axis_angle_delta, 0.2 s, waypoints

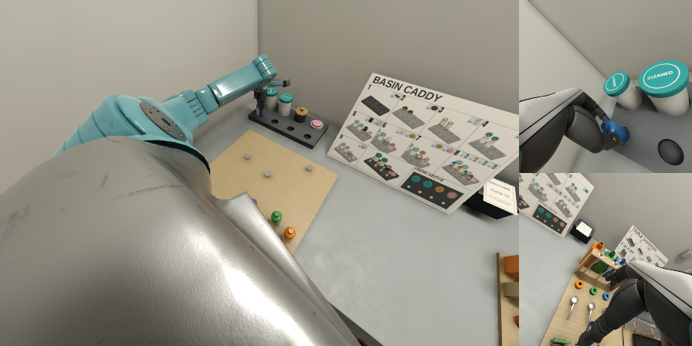R 461 -371 201, 1 0 -100, 100 0 1, 96, tips 15 -12 123, 21 106 124, 4 106 125. L 494 624 75, 1 1 -100, -34 -94 -1, 14, tips 16 -26 124, 15 -66 125, 7 -45 63. Base. Camera 106 59 538, 32 47 -82, 83 -56 0

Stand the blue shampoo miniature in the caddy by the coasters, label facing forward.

right position: 0.0 0.0 0.0
left position: 0.0 0.0 0.0; rotation: 0.06 0.06 -1.00 1.7; gripper: 0.0; thumb: 0.1 -1.0 -0.2; index: 0.1 0.9 -0.2; middle: 0.0 0.0 0.0
